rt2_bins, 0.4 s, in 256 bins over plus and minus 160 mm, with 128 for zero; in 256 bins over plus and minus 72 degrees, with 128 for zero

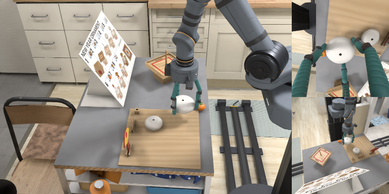R 432 -41 70, 1 0 -100, 57 82 1, 94. Camera 437 951 892, 11 -78 -62, -99 -10 -5

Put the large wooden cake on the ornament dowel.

0 145 65 166 128 128 126 86
